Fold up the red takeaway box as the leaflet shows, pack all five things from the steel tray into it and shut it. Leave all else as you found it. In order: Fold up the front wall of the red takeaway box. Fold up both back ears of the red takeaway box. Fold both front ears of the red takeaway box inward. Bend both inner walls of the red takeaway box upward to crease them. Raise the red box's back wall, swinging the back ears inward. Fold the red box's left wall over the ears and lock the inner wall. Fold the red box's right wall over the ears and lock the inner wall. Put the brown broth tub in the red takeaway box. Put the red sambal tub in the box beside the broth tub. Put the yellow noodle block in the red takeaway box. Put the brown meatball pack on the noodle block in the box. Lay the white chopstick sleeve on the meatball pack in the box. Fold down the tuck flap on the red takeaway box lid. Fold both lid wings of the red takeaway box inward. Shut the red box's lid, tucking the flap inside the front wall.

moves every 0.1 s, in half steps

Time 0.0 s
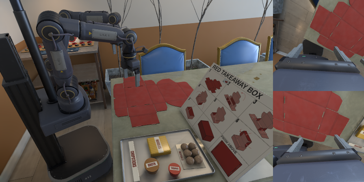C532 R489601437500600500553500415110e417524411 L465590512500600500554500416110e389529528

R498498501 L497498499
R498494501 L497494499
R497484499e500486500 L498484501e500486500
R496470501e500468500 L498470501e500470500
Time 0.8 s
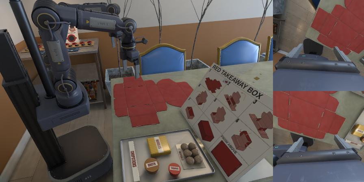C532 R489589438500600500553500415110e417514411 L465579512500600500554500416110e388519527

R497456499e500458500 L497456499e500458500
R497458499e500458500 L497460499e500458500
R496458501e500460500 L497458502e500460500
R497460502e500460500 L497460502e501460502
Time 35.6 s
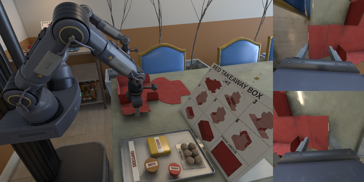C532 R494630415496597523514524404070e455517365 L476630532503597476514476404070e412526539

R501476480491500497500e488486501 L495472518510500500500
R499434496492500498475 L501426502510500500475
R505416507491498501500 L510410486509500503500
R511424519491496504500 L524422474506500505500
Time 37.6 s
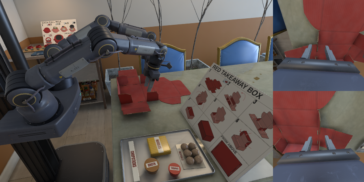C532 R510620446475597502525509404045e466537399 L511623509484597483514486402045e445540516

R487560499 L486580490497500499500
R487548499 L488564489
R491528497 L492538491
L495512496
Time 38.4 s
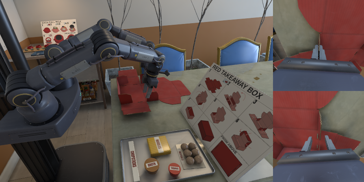C532 R508629446475597502526509404045e467541399 L509635507485597483514485402003e446546519

hold
hold
hold
L493492497503500479500
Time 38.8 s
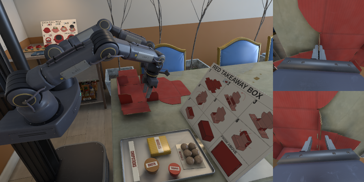C532 R508629446475597502526509404045e467541399 L509635507485597483514485402002e446546519

L489486498506500459500
L482484498506500452500
L482484498507500454500
L483486497508500451500
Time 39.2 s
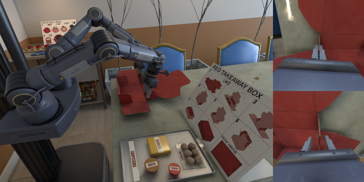C532 R508629446475597502526509404045e467541399 L506632507521597488510486401002e433529525

L484490494508500451500
L482492495507500454500
L484494494507502457500
L483496492505502461500
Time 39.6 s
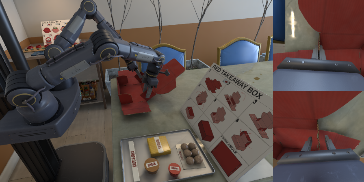C532 R508629446475597502526509404045e467541399 L502630506551586493505488401002e426518520

L484496491504502463500
R499498498500500500460 L485496493505500468500e540486417
R499498498500500500460 L492496498504500478500e527500458
R497498499500500500460
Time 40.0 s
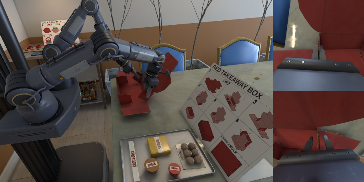C532 R508629446475597502526509404038e467541399 L499630505566575494503490401002e432513505

R497500499500500500462
hold
hold
hold
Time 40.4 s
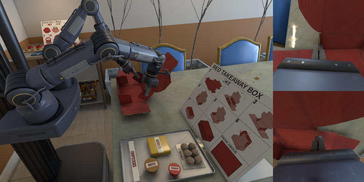C532 R508629446475597502526509404003e467541399 L499630506566575494503490401002e432513504

L502498499501500497500
hold
hold
L501498497501500497516
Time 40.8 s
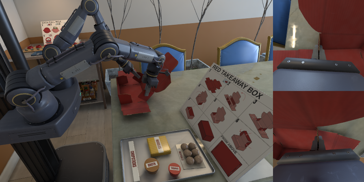C532 R508629446475597502526509404002e467541399 L499630506566575495503490401002e432513504

hold
hold
hold
hold
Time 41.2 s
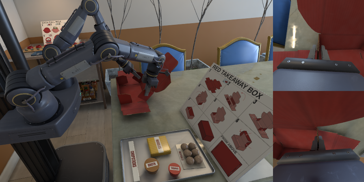C532 R508629446474597502526509404002e467541399 L500630505567574495503490401018e432513504

hold
L496496501500500500506
L472470502
L445440504500500500476
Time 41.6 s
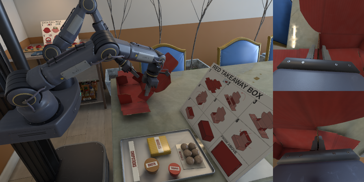C532 R508629446474596502526509404002e467541399 L496626506567574495503490401024e430511504

R499498498501502494500 L447444507497500499500
R497498499502502492500 L472468512495500503500
R497500499500502493500 L490486514493500505500
R497500499500502493500 L490488514495500503500
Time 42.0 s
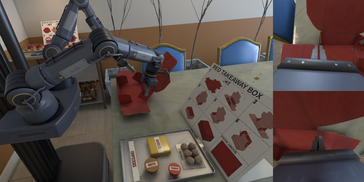C532 R507629446477597502525508403002e467539399 L490619509566575492503487401000e417505511

R496500498502502492500 L489486515495500503500
R496498498502502492500 L489486512493500505500
R497500499502502492500 L490488514493498505500
R496500501500500493500 L490486514495500503500e470506530
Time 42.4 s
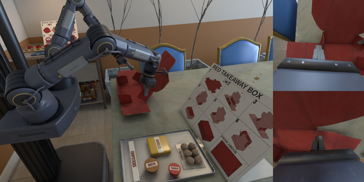C532 R507629446482598503524507403002e465536398 L488616512563577489504482402000e409505519

R496498501500500493500 L489486512495500503500e473504521
R496500498500502490500 L490488517495500503500e481500511
R494500499501504487500 L490488531492498506500e501490484
R493500497501504484500 L488490542487498509500
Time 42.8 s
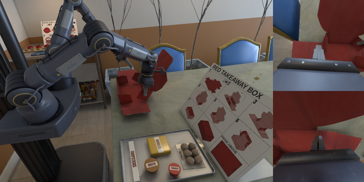C532 R506629447488599503523506403002e464532397 L486614517561578486505479402000e405504520

R492500498500504483500 L487490545485500510500
R492500498500504483500 L485492549485500510500
R488502501500506478500 L488502571482498512500
R487504499501508473500 L490514592479498515500
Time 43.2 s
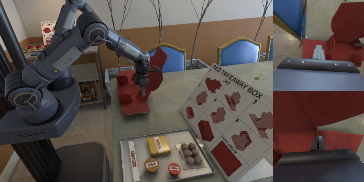C532 R504630447504600503520502402002e459525398 L484614532554581475509465407000e410505518

R486504500501508470500 L491522603479498515500
R486506500502508467500 L492522598480498514500e540560545
R486506500503508469500 L495512557488498508500e521540531
R487508499504508473500 L499502516
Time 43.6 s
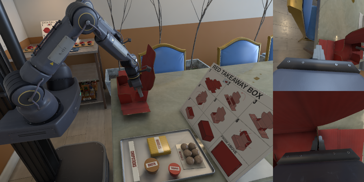C532 R501631447527596504514500401002e450517405 L482618549547581466513455412000e417515526

R491510497501506484500
R496514498
R498514497500502500500
hold
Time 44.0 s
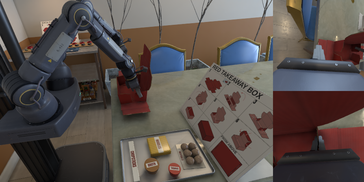C532 R501631447534594504511500401002e445515411 L483618549548581466513456411000e417515526

hold
hold
L499498498
L499504498
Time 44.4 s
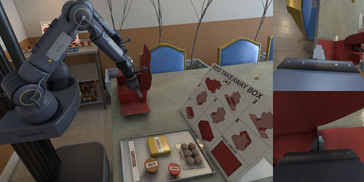C532 R501631447534594504511500401002e445515411 L483618549548581467513456411000e418515526

L500534500497500499500
L500568500
L500586500496502501500
L502576492494502499500
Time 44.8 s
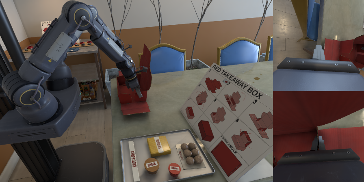C532 R501631447534594504511500401002e445515411 L483633549547580463512453413000e422524530

L502544467494500499500
L507504439492500498540e499496498
Re515512494 L511460420478500496540
L512432414468500495540
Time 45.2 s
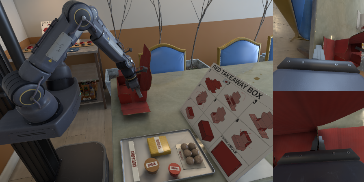C532 R501631447534594504511500401002e445515411 L484631537549574454512442419000e422525531

L512430404468500495540
L512440404473500496540
L511450410482502498529
L511460420490502500500
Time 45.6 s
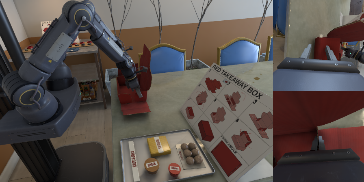C532 R501631447534594504511500401002e445515411 L487619517550565443510430430050e420518527

L509476428
L507492432499500498500
L507510439
L507524447503500501500
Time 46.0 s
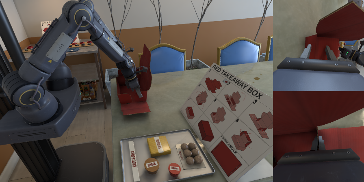C532 R501631447534594504511500401002e445515411 L489618505551564442510429430050e420515523

L502524464519500504500e507494485
L501518480538500506500
L501516487548502506500
L500518490549502508500
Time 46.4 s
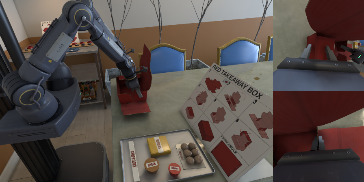C532 R501631447534594504511500401002e445515411 L490623500548577458512447416050e421511517

L499522491549500508500
L499526491549500508500
L500532493549500508500
L499536496548500506500
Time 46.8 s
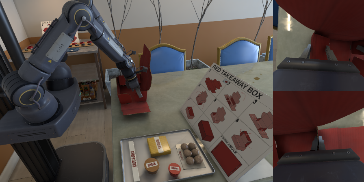C532 R501631447534594504511500401002e445515411 L490629499543590491514484402051e426507502

L500542500537500504500
L498548501524500503489
L497544507
L496538515505500504477
